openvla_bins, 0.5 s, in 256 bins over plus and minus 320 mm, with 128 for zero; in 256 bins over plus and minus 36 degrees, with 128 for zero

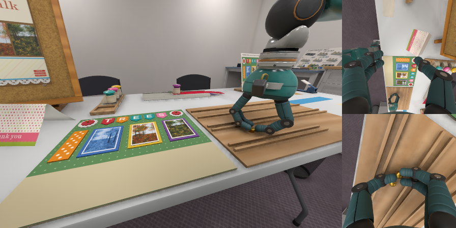R 209 40 294, -1 92 40, -70 -30 65, 5, tips 0 -13 130, 12 9 131, -12 9 131. L -361 -159 72, 0 91 41, -25 -40 88, 67, tips 0 43 146, 12 -41 146, -12 -41 146. Base. Head -14 24. Camera 928, 0 -91 -41

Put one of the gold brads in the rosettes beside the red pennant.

127 120 125 128 130 129 5 128 128 128 128 128 128 128 128 128 128 128 128 128 128 128 137 128 128 128 128 128 128 128 128 128 128 128 128 128 128
